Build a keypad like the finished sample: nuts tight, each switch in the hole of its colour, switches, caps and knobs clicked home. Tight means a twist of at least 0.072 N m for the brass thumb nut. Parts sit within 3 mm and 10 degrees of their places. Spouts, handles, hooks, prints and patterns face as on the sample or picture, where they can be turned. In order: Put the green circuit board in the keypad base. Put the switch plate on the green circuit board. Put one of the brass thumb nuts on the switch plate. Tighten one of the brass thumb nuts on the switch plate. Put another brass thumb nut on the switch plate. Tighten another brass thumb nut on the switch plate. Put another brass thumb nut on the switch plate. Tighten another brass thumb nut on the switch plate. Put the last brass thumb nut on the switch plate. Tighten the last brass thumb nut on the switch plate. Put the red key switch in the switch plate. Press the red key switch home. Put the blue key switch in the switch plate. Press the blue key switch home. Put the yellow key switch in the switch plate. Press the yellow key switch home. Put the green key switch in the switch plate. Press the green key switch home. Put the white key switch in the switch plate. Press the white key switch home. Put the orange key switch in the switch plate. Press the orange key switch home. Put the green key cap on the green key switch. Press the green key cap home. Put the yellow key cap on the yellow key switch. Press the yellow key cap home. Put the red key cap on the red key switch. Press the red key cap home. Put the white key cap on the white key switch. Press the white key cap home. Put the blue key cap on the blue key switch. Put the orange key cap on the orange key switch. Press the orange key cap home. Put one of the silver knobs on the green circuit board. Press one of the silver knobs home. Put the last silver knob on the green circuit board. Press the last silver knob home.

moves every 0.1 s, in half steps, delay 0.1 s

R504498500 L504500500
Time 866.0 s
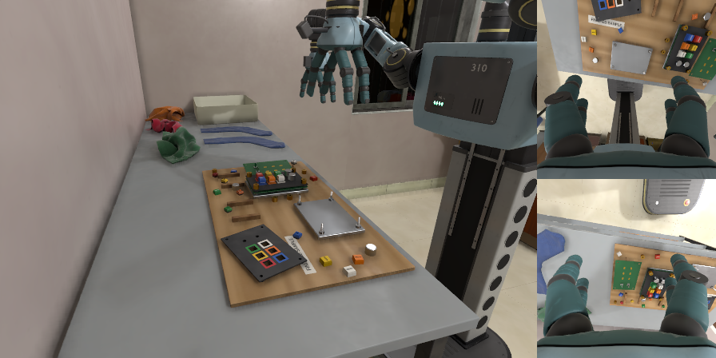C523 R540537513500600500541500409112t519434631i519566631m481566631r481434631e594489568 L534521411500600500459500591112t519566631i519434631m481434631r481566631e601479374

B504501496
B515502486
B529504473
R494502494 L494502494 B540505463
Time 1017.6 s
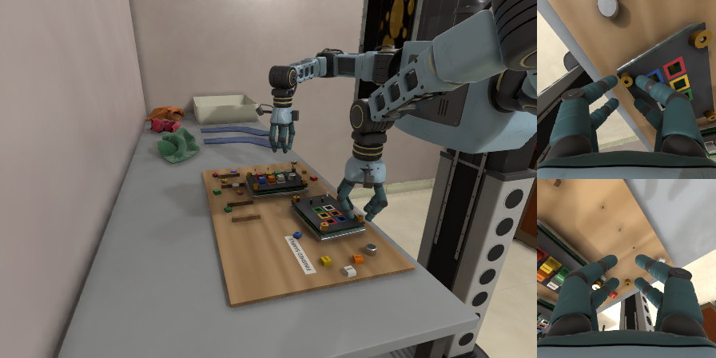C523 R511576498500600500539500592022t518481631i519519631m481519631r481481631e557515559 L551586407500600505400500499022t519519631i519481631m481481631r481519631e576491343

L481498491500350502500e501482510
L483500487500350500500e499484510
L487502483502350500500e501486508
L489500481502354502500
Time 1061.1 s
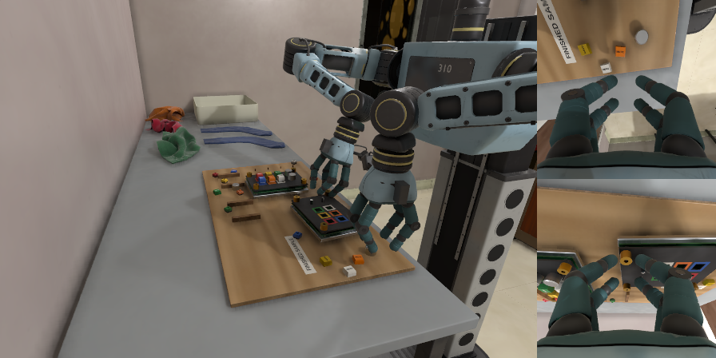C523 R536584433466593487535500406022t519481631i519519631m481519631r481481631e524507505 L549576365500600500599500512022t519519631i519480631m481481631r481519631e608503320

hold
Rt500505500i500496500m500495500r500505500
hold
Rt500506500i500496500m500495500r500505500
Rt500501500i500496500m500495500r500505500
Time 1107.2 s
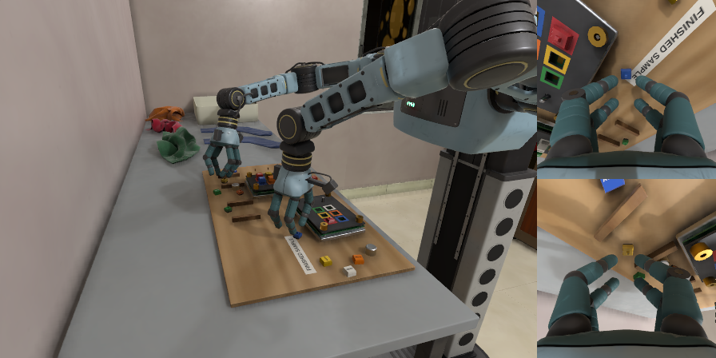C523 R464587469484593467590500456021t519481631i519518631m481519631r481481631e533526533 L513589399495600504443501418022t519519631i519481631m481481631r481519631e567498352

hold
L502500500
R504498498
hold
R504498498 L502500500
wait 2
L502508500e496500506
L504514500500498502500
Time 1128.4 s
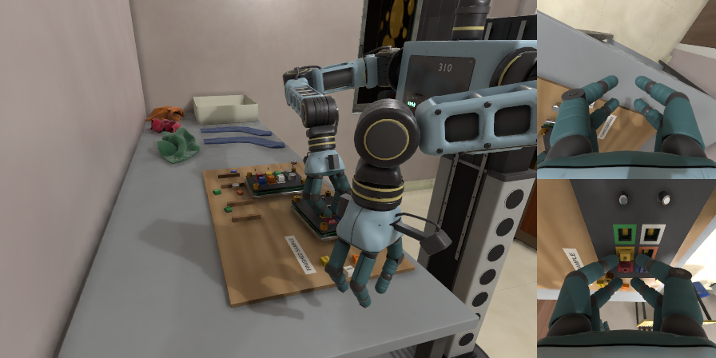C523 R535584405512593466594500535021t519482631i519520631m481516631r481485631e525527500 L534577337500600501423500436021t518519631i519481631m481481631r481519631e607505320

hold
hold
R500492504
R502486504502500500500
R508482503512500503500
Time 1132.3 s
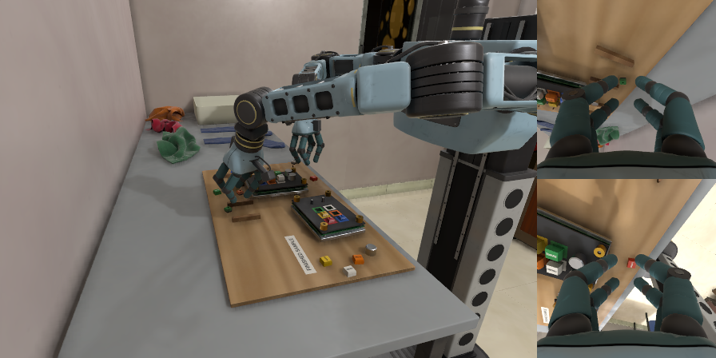C523 R530581486506599492573501568022t519481631i519519631m481518631r481482631e561516561 L478578419474591531423501436021t518519631i519481631m481481631r481519631e558514367

R488522631504480502500 L464548553509498511500
R490528603504484502500 L482544525
R493534573504488502500 L493532509504500506500
R497532542
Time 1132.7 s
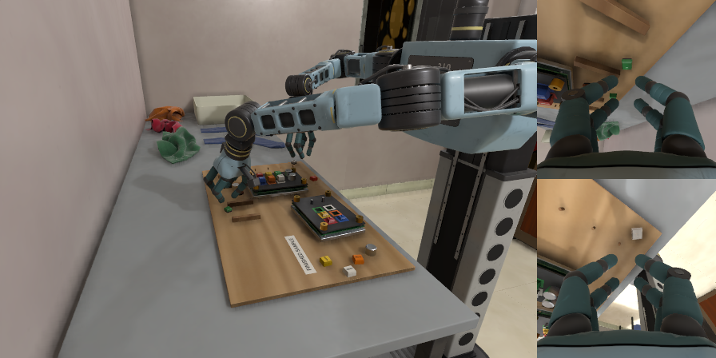C523 R528585507506600494565501576022t519481631i519519631m481518631r481482631e575515566 L472585429470589535424500435021t518519631i519481631m481481631r481519631e556521376

R499524520502496502500
R500514506
hold
hold
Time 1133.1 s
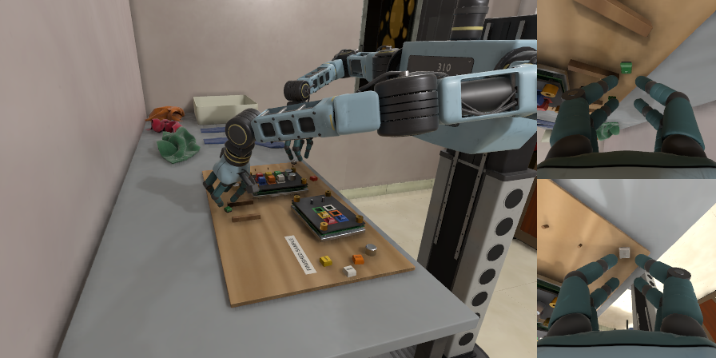C523 R527589511506600495563500578022t519481631i519519631m481518631r481482631e576515567 L472587429469588536424500436021t518519631i519481631m481481631r481519631e556521376

hold
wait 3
L504498496
R502498498
hold
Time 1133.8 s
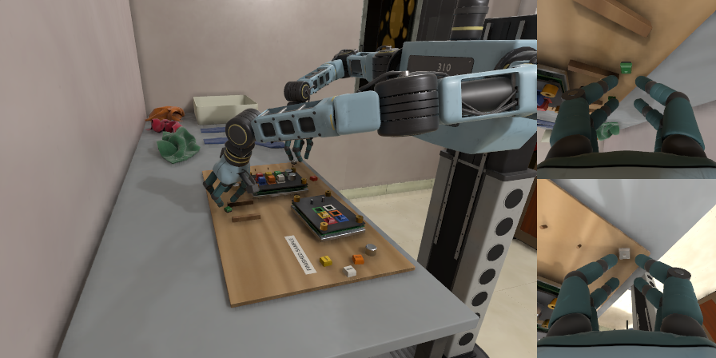C523 R527589511506600495563500578022t519481631i519519631m481518631r481482631e576515567 L472587429469588536424500436021t518519631i519481631m481481631r481519631e556521376

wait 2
L504506500500498500500
L506514500
L506518500
L504518500
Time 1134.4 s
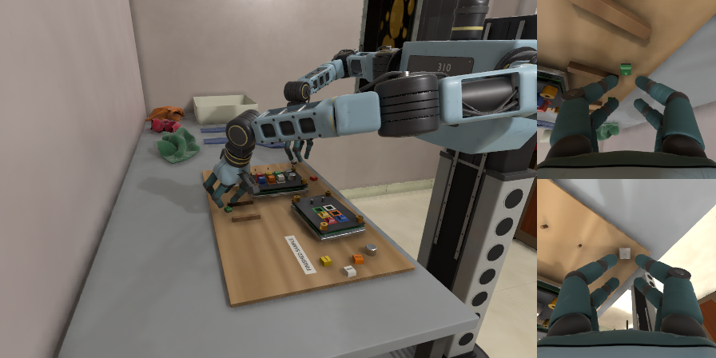C523 R527589511506600495563500578022t519481631i519519631m481518631r481482631e576515566 L472588429469588536424500435021t518519631i519481631m481481631r481519631e557522376

L504516498
L504512498
hold
hold
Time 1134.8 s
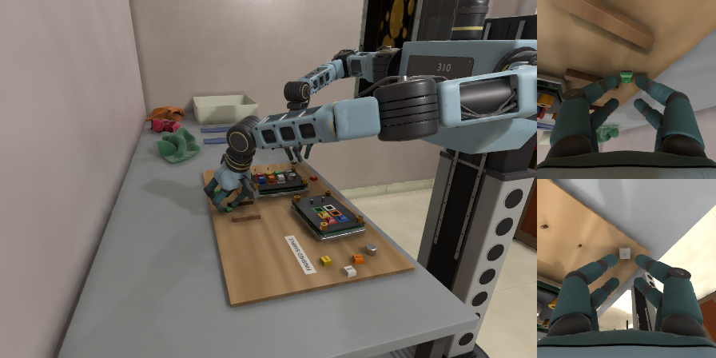C523 R527589511506600495563500578022t519481631i519519631m481518631r481482631e576515566 L472591429469588536424500435021t518519631i519481631m481481631r481519631e557524376

hold
Lt500495500i500504500m500505500r500496500
hold
Lt500495500m500505500r500496500
Lt500495500i500504500m500505500r500496500
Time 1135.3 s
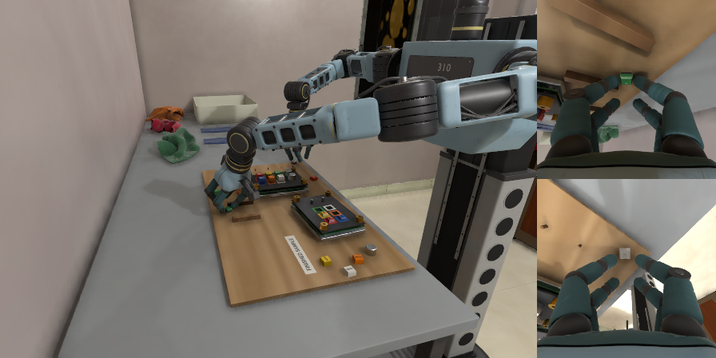C523 R527589511506600495563500578022t519481631i519519631m481518631r481482631e576515566 L472591429469588536424500435014t518515631i519484631m481485631r481516631e557524376

Lt500498500i500504500m500505500r500496500
Lt500501500i500499500m500505500r500496500
Lm500505500r500496501
L502500500m500505500r500496501
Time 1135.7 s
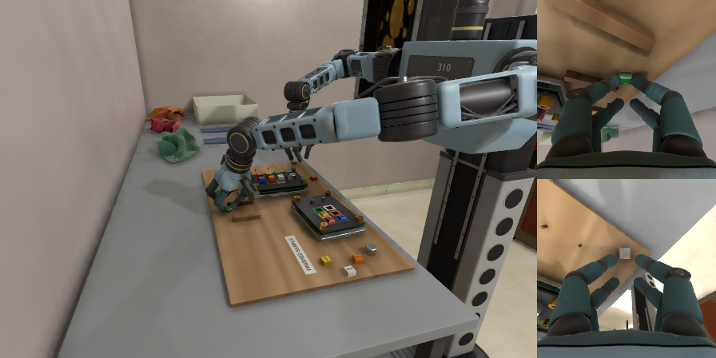C523 R527589511506600495563500578022t519481631i519519631m481518631r481482631e576515566 L472591429469588536424500435014t518514631i519484631m481490631r481512631e557524376

Lm500505500r500495500
Lr500494500
Lt500497499i500504499m500504498r500496498
Lt500496498i500506498m500505497r500495497
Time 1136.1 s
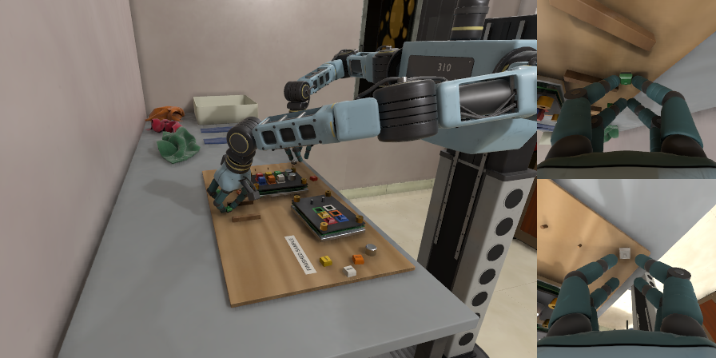C523 R527589511506600495563500578022t519481631i519519631m481518631r481482631e576515566 L472591429469588536424500435014t518514631i519484631m481494632r481508632e557524377

Lt500496499
Li500505499
hold
hold
L510478497500502500500
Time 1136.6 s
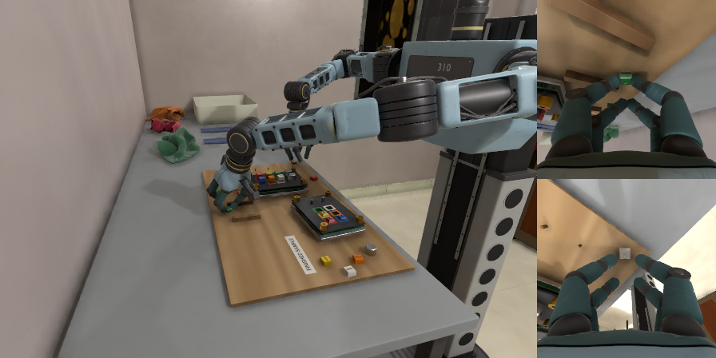C523 R527589511506600495563500578022t519481631i519519631m481518631r481482631e576515566 L472591429469588536424500435011t518513631i519485631m481495631r481507631e557524377

L522458494500506500500
L557444490500512500500
L597446483500520500500
L637458476500526500500
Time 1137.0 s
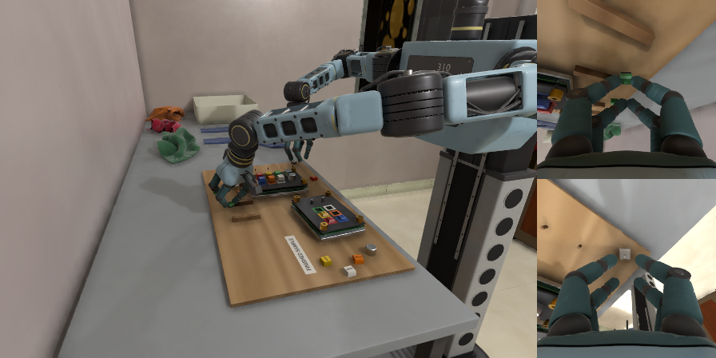C523 R527589511506600495563500578022t519481631i519519631m481518631r481482631e576515566 L477585428470588537422499438011t518513631i519485631m481495631r481508631e558517366

L662472472502528500500
L674486471502530498500
L676494471502530498500
L665498474500530496500e568478415
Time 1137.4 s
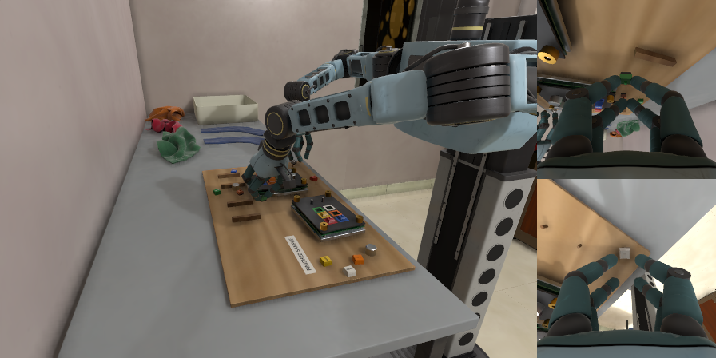C523 R527589511506600495563500578022t519481631i519519631m481518631r481482631e576515566 L502581423475588541413498450011t518513631i519485631m481495631r481507631e569510346

L645500477500526496500e561482433
L615504482500522496500e549486452
L585506488502516498500e536496467
L554508492e522502478
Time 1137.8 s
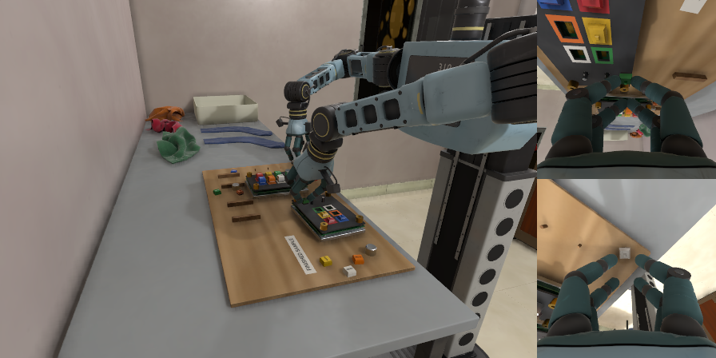C523 R527589511506600495563500578022t519481631i519519631m481518631r481482631e576516566 L525581420481588544407499463011t518513631i519485631m481495631r481507631e578507336

Re498500498 L528510496
L512512497500502498500
L504510500
L502506500
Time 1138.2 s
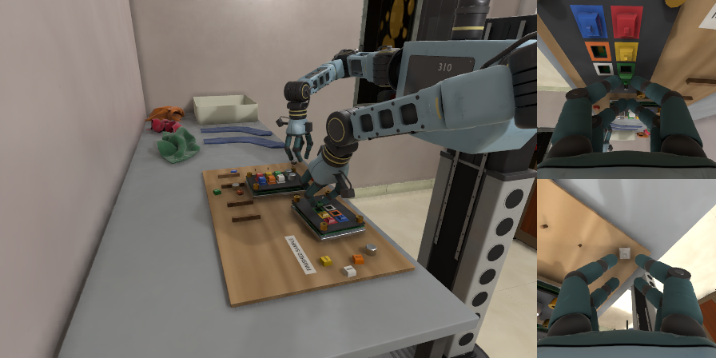C523 R527589511506600495563500578022t519481631i519519631m481518631r481482631e576516566 L529583419483588545406500465011t518513631i519485631m481495631r481507631e579508335

L502504500
hold
hold
hold
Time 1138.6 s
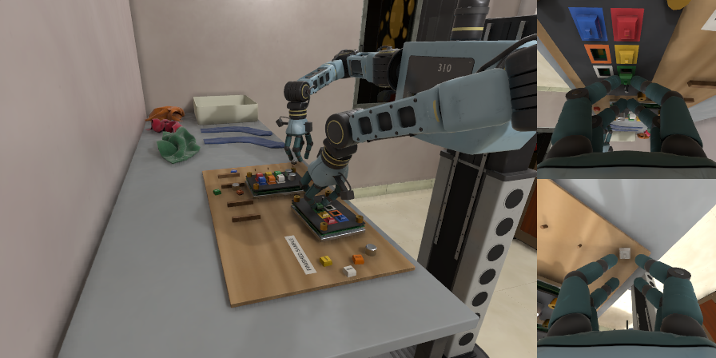C523 R527589511506600495563500578022t519481631i519519631m481518631r481482631e576516566 L529583419484588545406500465011t518513631i519485631m481495631r481507631e579508335

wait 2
L502500496
L502502496
L502502496500498500500
L502502498
L502502498
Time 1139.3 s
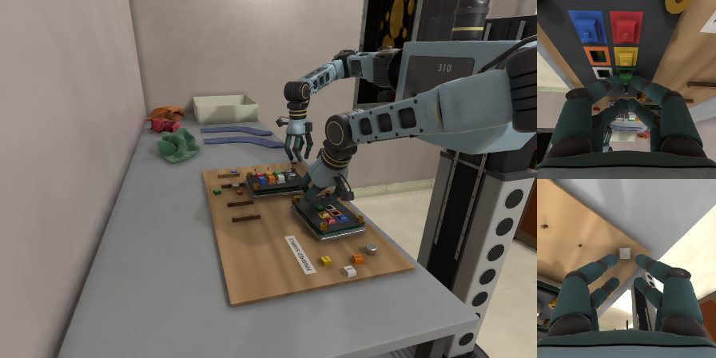C523 R527589511506600495563500578022t519481631i519519631m481518631r481482631e576516566 L529584419483588545406500465011t518513631i519485631m481495631r481507631e579508335

hold
L504502500
hold
hold
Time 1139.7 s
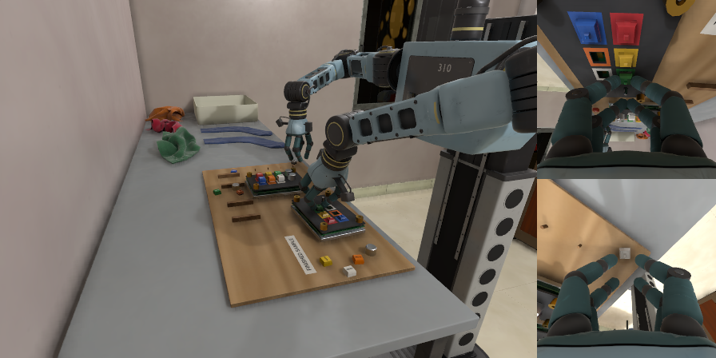C523 R527589511506600495563500578022t519481631i519519631m481518631r481482631e576516566 L529584419483588545406500465011t518513631i519485631m481495631r481507631e579509335

L502500498
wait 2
Lt500499499i500502499m500502499r500498499
Lt500501500i500501500m500499500r500499500
Lt500502500i500498500m500498500r500502500
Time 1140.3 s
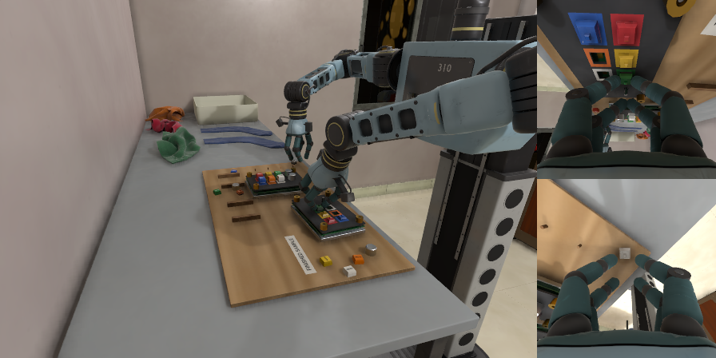C523 R527589511506600495563500578022t519481631i519519631m481518631r481482631e576516566 L529584418483588545406500465012t518514631i519485631m481494631r481508631e579509335

Lt500504500i500495500m500496500r500504500
Lt500506500i500492500m500489500r500510500
Lt500504500i500492500m500489500
Lt500501500i500493500
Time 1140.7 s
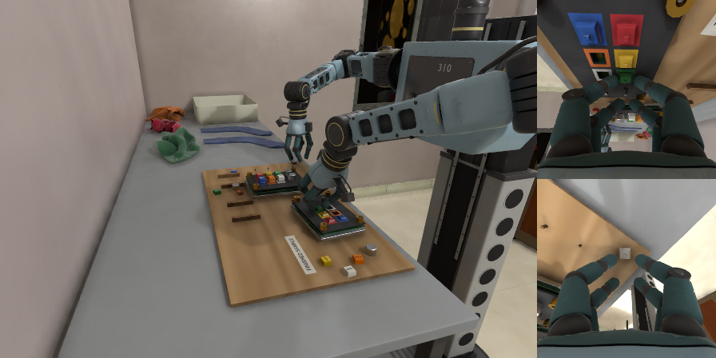C523 R527589511506600495563500578022t519481631i519519631m481518631r481482631e576516566 L529584418483588545406500465024t518519631i519479631m481486631r481515631e579509335

hold
Li500501500r500502500
Li500505500
Li500506500
hold
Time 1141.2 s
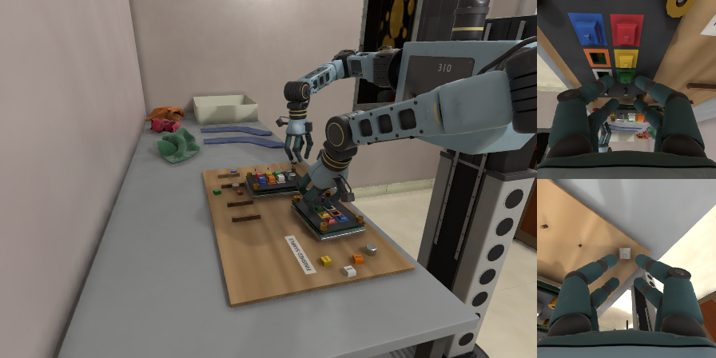C523 R527589511506600495563500578022t519481631i519519631m481518631r481482631e576516566 L529584418483588545406500465024t518519631i519478631m481482631r481519631e579509335

hold
Li500504500
Li500502500
hold
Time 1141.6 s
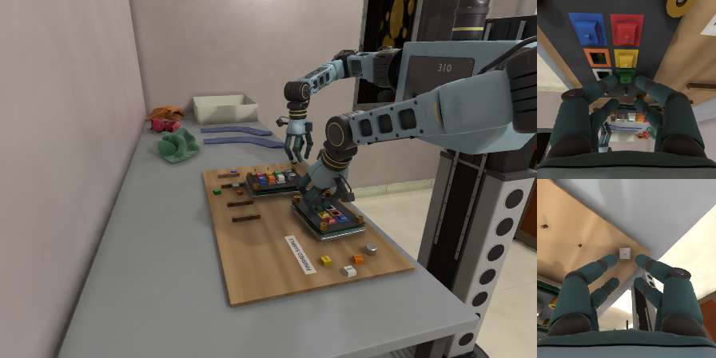C523 R527589511506600495563500578022t519481631i519519631m481518631r481482631e576516566 L529584419483588545406500465020t518518631i519482631m481482631r481519631e579509335

L502500500
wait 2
L502494500
L502488500498500500500
L504482504492500499500
L509482507481500493500i500499500
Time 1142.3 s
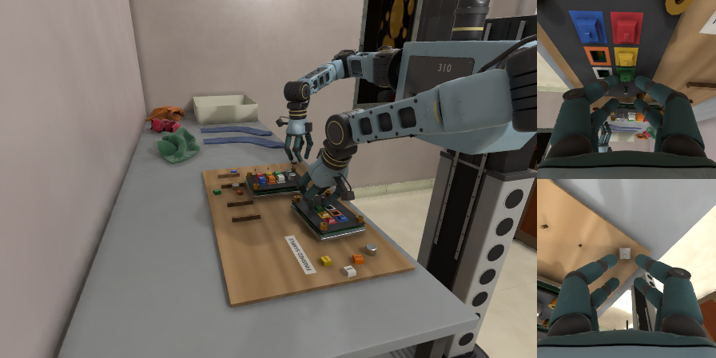C523 R527589511506600495563500578022t519481631i519519631m481518631r481482631e576516566 L529583419484589544406500465020t518518631i519482631m481482631r481519631e579508335

L515486513473500490500
L519492517467500486500
L521500516467500488500
L519506515471500490500
